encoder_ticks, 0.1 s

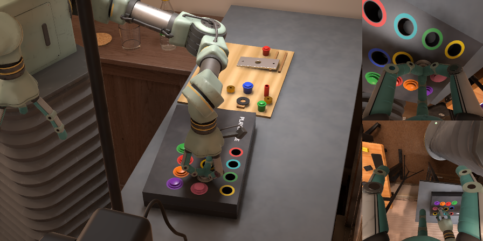R joints 103 42 -72 138 -107 125 146, 303 -170 274, 0 0 -100, 0 100 0, 142, tips 0 -82 147, 71 41 147, -71 41 147. L joints 73 27 -76 87 -144 115 12, 542 137 60, 1 -1 -100, 99 -13 1, 0, tips 0 6 130, 6 -3 130, -5 -4 130. Torso joints 411. Base. Camera 1208 -625 1022, -55 57 -61, 74 67 -5
3217,2529,1230,3613,828,3469,3704,142,0,-82,147,71,41,147,-71,41,147,2877,2356,1180,3037,408,3361,2180,0,0,6,130,6,-3,130,-5,-4,130,411,0,0,2048

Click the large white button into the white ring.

3218,2529,1230,3612,829,3470,3704,142,0,-82,147,71,41,147,-71,41,147,2894,2361,1174,3047,418,3378,2177,10,0,24,132,19,-11,131,-19,-11,131,410,0,0,2048
